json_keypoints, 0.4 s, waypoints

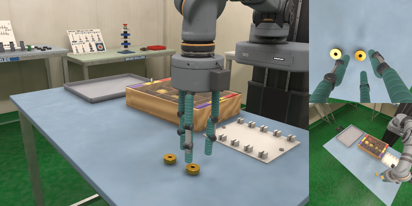R 686 212 59, 0 1 -100, -83 56 0, 48. Base. Camera 1074 562 336, -59 -74 -32, -78 63 0
{"arm": {"points": [685.8, 210.8, 179.4, 714.4, 192.7, 59.2, 657.7, 231.0, 59.5]}, "base": [0.0, 0.0, 0.000]}

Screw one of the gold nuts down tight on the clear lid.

{"arm": {"points": [685.9, 209.7, 136.6, 714.5, 191.6, 16.5, 657.9, 230.0, 16.8]}, "base": [0.0, -0.2, 0.000]}
